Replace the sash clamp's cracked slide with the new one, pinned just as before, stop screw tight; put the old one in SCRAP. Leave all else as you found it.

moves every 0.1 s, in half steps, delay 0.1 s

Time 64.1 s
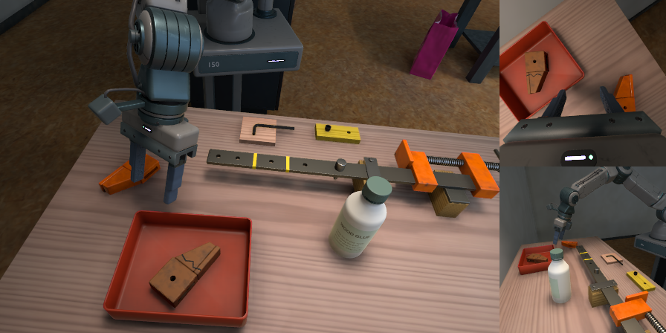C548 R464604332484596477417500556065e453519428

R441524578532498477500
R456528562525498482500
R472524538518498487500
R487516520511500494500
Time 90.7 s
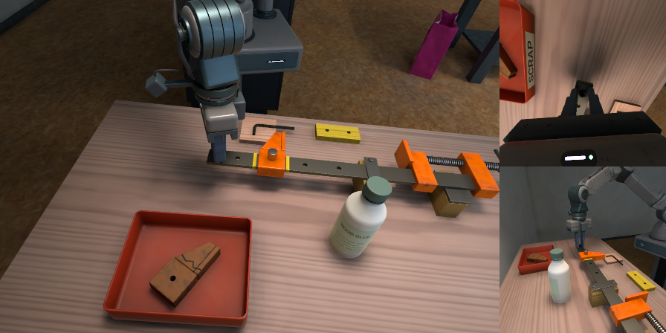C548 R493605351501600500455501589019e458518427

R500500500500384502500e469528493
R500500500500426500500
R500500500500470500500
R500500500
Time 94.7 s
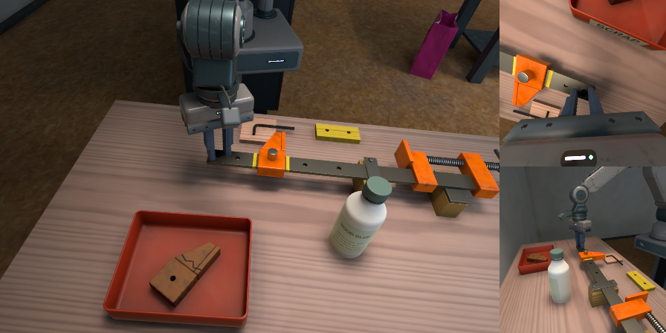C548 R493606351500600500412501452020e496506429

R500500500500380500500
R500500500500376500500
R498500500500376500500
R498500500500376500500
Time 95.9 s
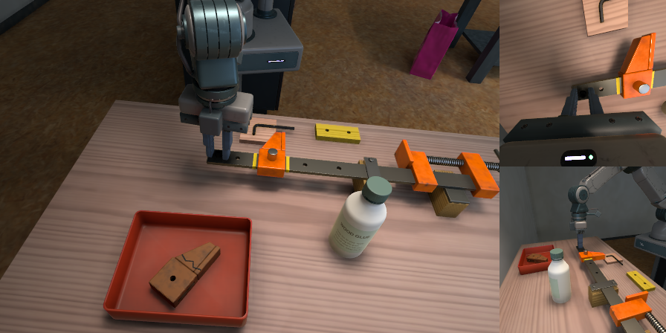C548 R492605351500600500600500503020e474509428

R500500500498376500500
R502500500500376500500
R502500500500376500500
R502500498500374500500e460522496
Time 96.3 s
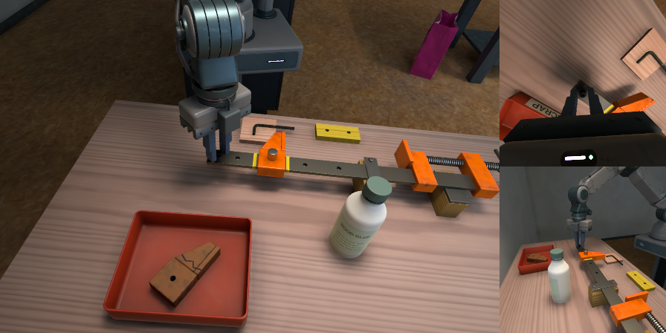C548 R492605351500600500569500572020e468511428

R500500500498374500500
R500500500498376500500
R500500502498376502500
R502500500498376502500e464526496
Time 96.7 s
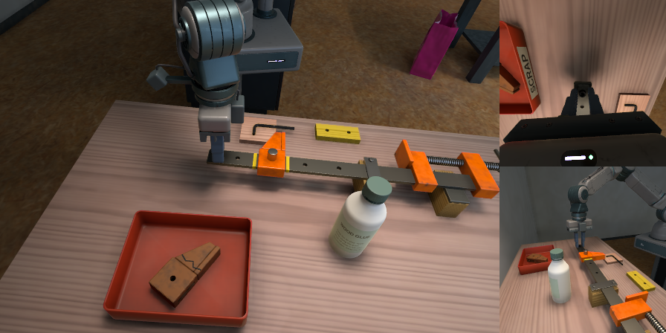C548 R493605351501600500475501597020e459516427

R500500500500376502500
R498500500500384500500
R500500500500426500500
R502500502500472500500
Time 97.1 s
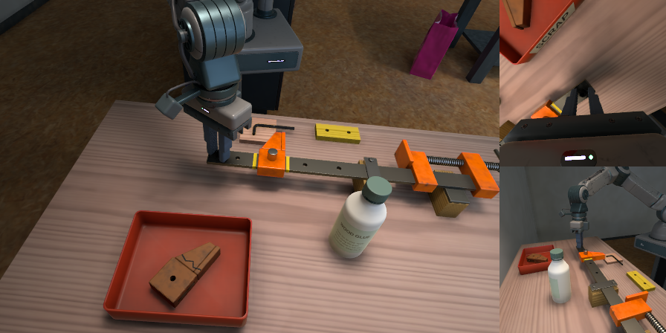C548 R492605351501600500415501553020e453521426

hold
R500500500500500500500
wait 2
R500500500500500500489
hold
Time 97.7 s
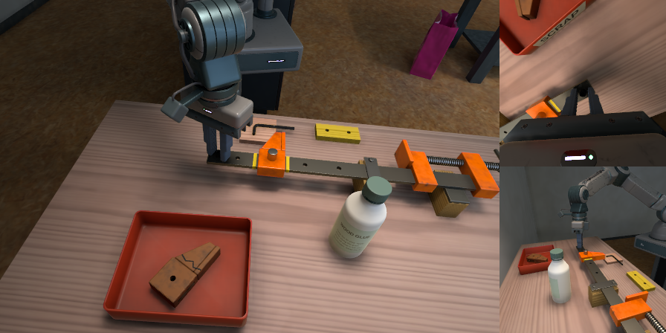C548 R493605351501600500414500551020e453521426

hold
hold
R500500500500508500497
R500500500500550500497
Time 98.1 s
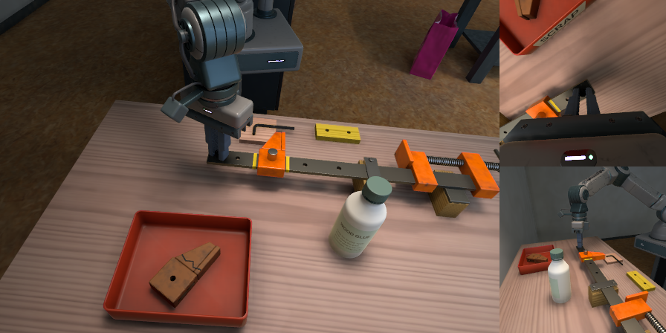C548 R493605351500600500415500553012e454521426

R500500500500596500505e520482503
R500500500500620500500
R500500500500624498500
R498500500502624498500
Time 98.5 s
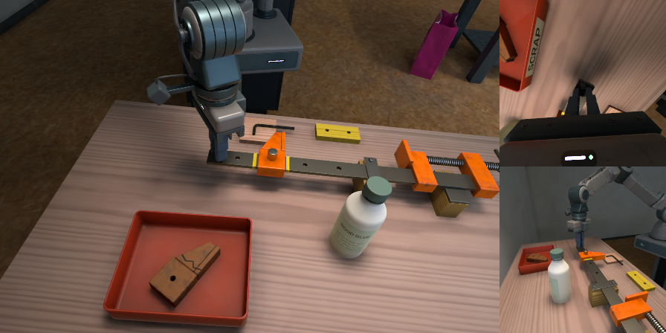C548 R493605351501600500465501594012e457518427

R498500500502624500500
R498500502502624500500
R498500502502624500500e532482503
R498500502502624500500
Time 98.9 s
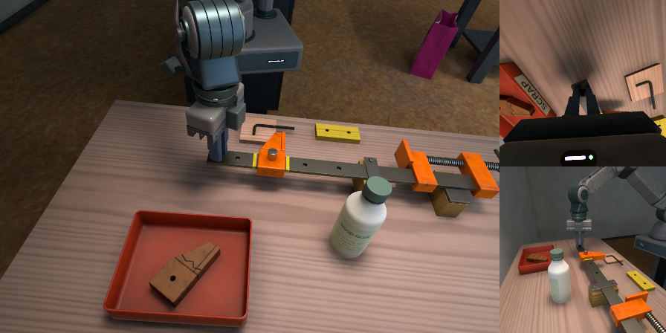C548 R493605350501600499551500586012e465513427

R498500502502624500500
R497500504502624500500
R497500504502624498500
R499500504502624498500e532490501
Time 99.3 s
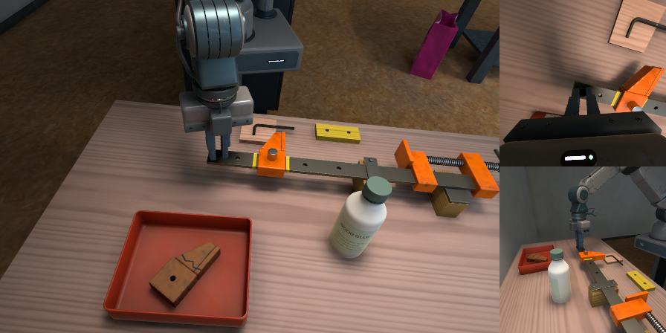C548 R492606350501600499600500503012e474509428

R499500504502626500500
R499500504502626500500
R499500504502624498500
R499500504502624498500e530496501
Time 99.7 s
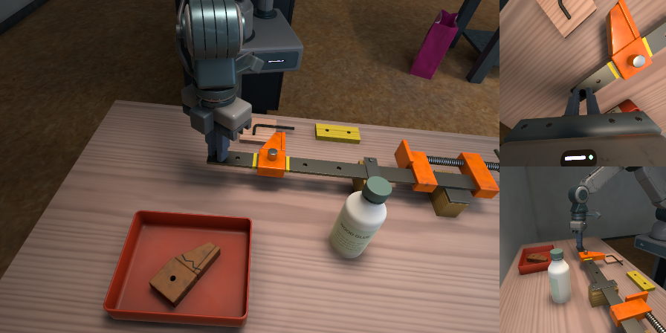C548 R492606350500600500564499423012e482507429

R501500504502624498500
R501500504502624500500
R501500504502624500500
R501500504502624500500
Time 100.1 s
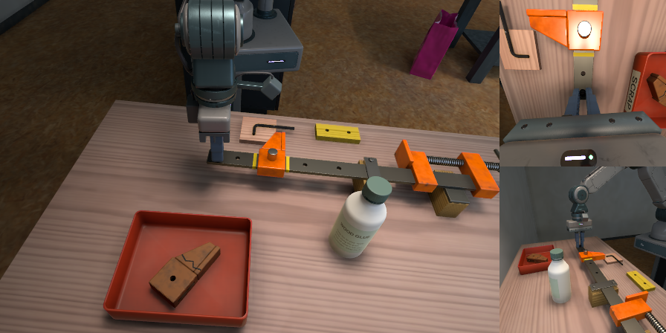C548 R492606351500600500480500402012e489506429

R502500502502624498500e531500499
R502500502502624498500
R502500502502616500510
R502500502502576500508
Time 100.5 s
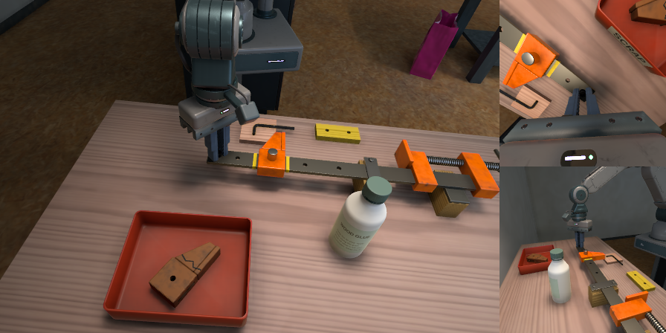C548 R492606351501600500417501444012e494506429

hold
hold
R500500500500492500500
R500500500500450500500
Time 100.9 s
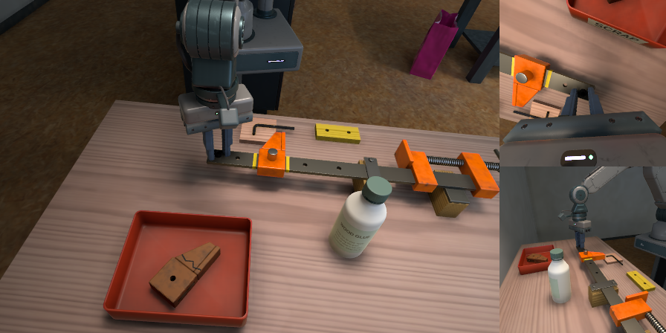C548 R492606351501600501407501464020e497506429

R500500500498404500500
R498498500498380500500e461498502
R500498500500376502500
R498500500500376502500
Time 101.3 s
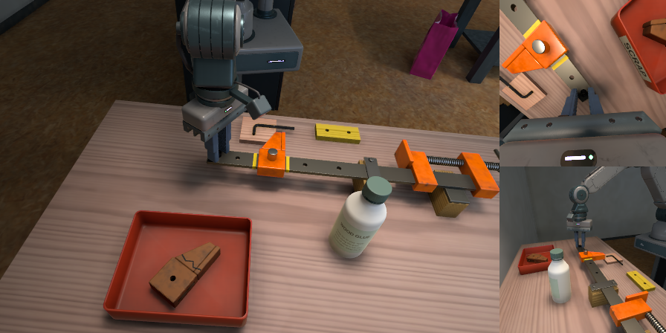C548 R492605351501600500449501414020e493506429

R500502500500376500500
R498500502500374500500
R498500500500374500500e458504499
R500500500500376500500
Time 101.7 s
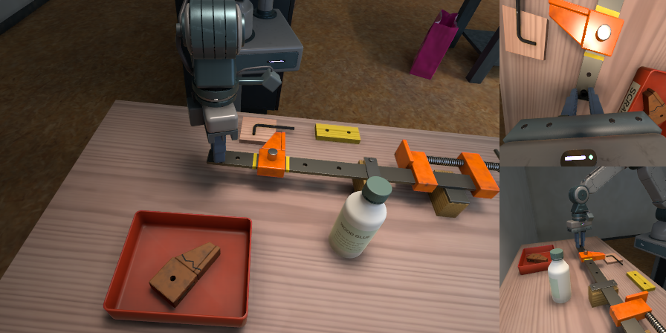C548 R492606351500600500536500407020e486506429

R498500498500376500500
R500500500500376500500
R500500500500376500500
R500500500500376500500e460514498
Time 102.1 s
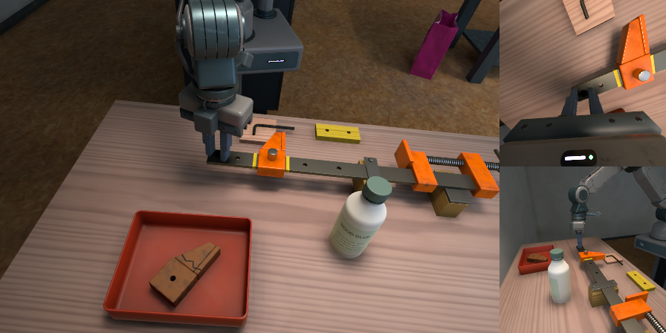C548 R492606351500600500598500480020e476508428

R500500498500376500500
R500500500500376500500
R502500500498376500500
R502500500498376500500
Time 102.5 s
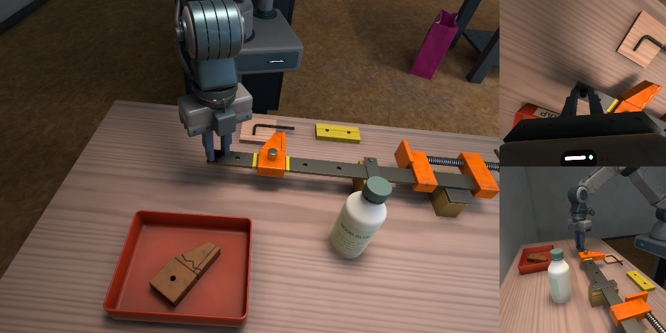C548 R492606351500600500577500564020e468511428

R500500500500376500500e460522496
R500500500500376500500
R500500500498376500500
R502498500498376502500
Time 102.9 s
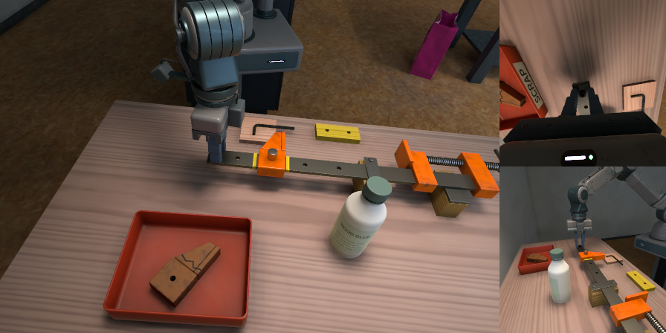C548 R492605351501600500498500600020e461515427

R502500500498376502500e464526494
R500500500500376500500
R498500502500384500500
R500500500498424500500
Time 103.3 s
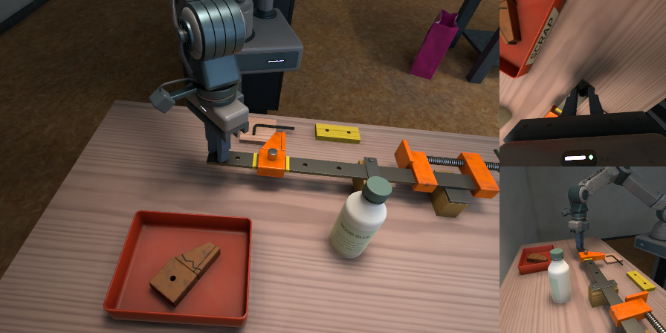C548 R492605351501600500428500570020e455520426

hold
R500500500500496500500
hold
R500500500500500500489
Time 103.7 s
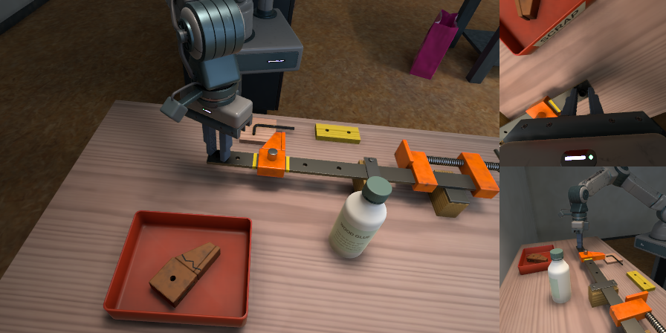C548 R493605351501600500414501551020e453521426

hold
hold
hold
R500500500500508500497
R500500500500550500497
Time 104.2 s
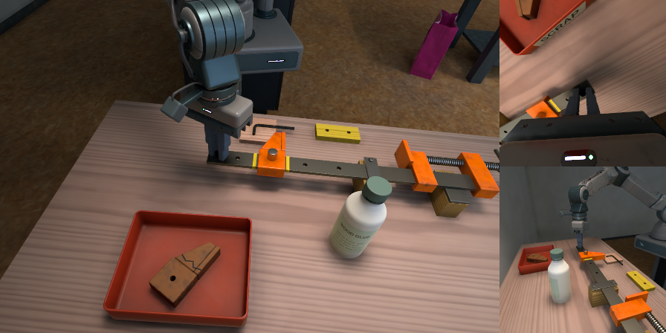C548 R493605351501600500414501551011e453521426

R500500500502596500497e522482503
R500500500502620500497
R498500500502624500505
R498500500502624500500
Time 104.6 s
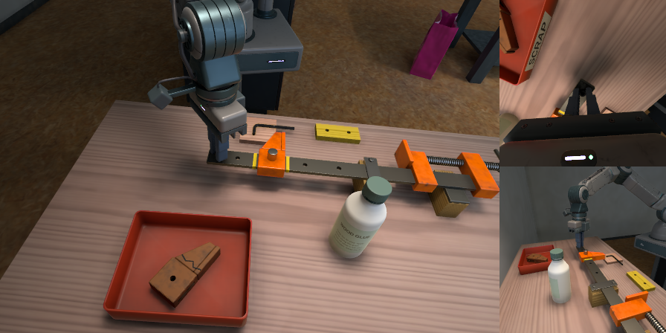C548 R493605351501600500455500589011e457518426

R498500502502624500500
R498500502502624500500e532480505
R498500502502624500500
R498500502502626500500
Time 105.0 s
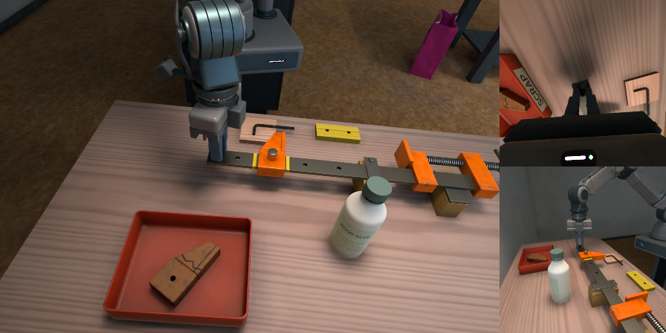C548 R493605350501600500541500591011e465513427

R497500504502626500500
R497500504502624500500
R497500504502624500500e530488501
R497500504502624500500
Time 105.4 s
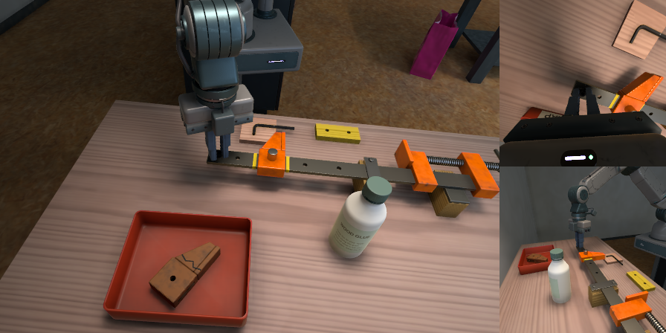C548 R492605350500600499599500514011e474509428

R497500506502624498500
R499500506502624498500
R499500506502624498500
R499500506502624500500
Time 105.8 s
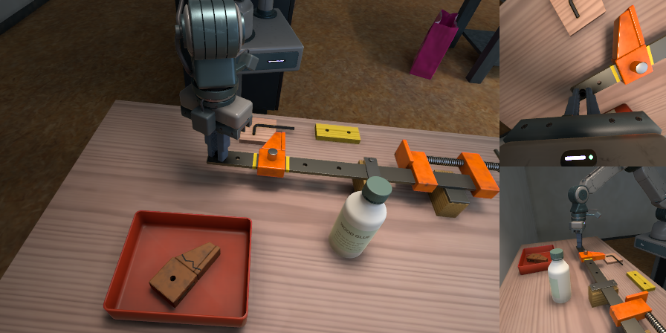C548 R492606350501600500573499431011e481507429

R499500506502626500500e532496501
R501500504502626498500
R501500504502624498500
R501500504502624500500
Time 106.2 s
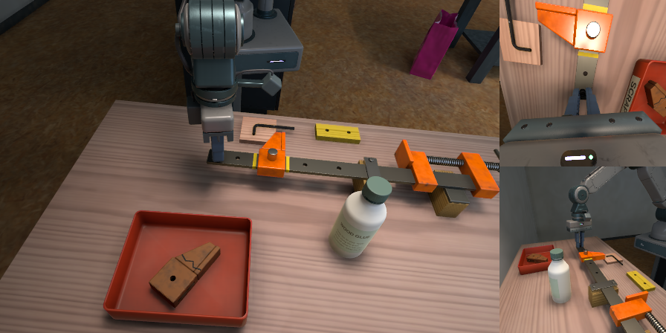C548 R492606351501600500491500400011e488506429

R501500504502624500500
R502500502502624498500
R502500502502616498510
R502500502502574500508e516502499
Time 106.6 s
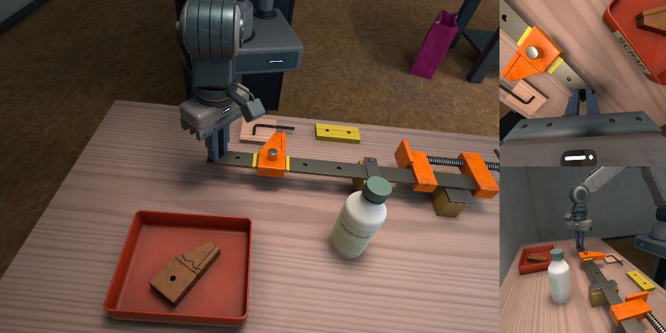C548 R492606351501600500423500436011e494506429

R500500502502530500500
hold
R500500500500492500500
R502500500500448500500
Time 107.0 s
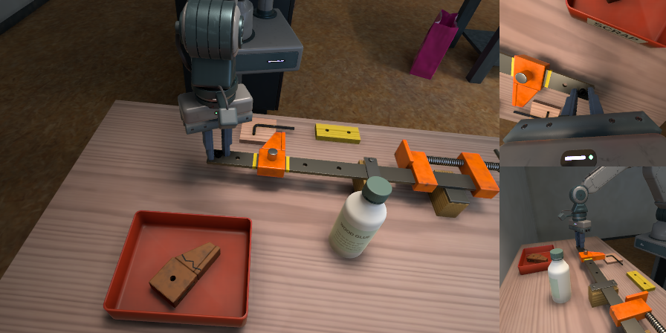C548 R492606351501600501406501465019e496506429

R500500500500404500500
R498500500498380500500
R498498500498376500500
R500498502500376500500
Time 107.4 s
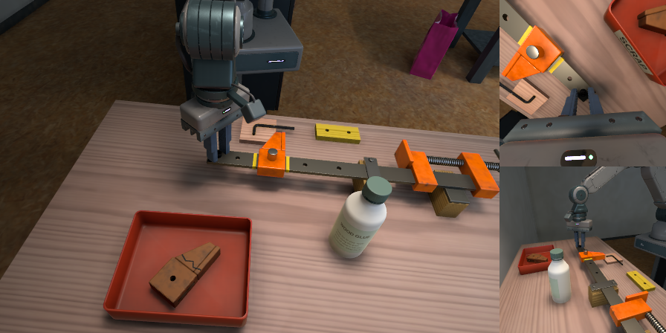C548 R492606351501600501440501420019e492506429

R500500500500376500500e462502500
R498502500500376500500
R498500500498376500500
R500500500498376500500
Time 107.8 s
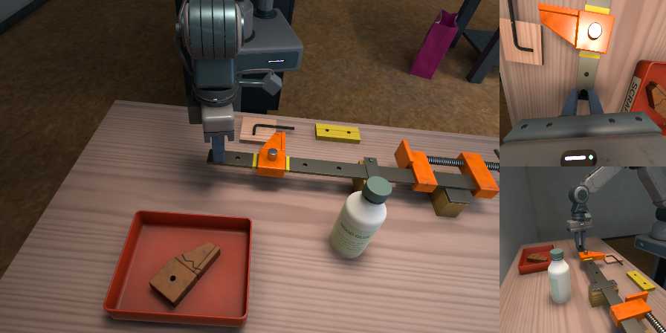C548 R492606351500600501525501403019e485506429

R500500500500374500500e462508498
R500500500500374502500
R500500498500376500500
R502500500500376500500
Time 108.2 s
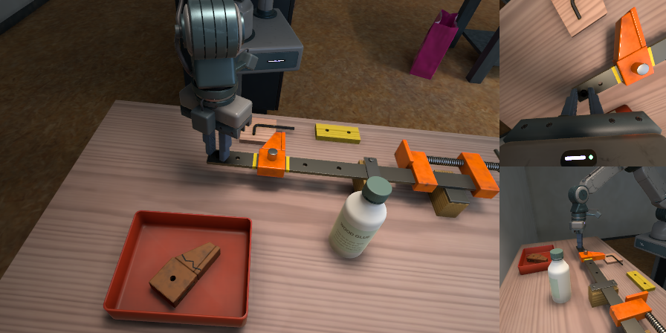C548 R492606351500600500591500459019e478508428

R498500498500376500500e458516497
R500500500498376500500
R500500500498376500500
R502500500500376500500
